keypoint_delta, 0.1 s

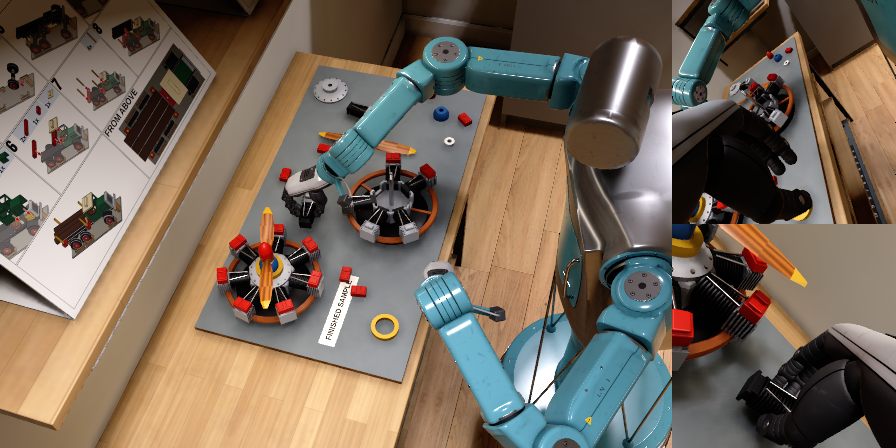R -161 1362 1034, -1 100 0, -98 -1 20, 27, tips 15 25 124, 21 66 126, 4 67 125. L 97 1214 702, 0 100 0, 4 0 -100, 28, tips 15 -25 125, 22 -68 126, 4 -68 126. Base. Camera 1427, -6 81 59, 100 7 0

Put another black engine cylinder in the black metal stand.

R524470538489499510516500487t502520494i499485496m500493498 L501500501499499496499499505t500500500i500500500m500500500 B500500500
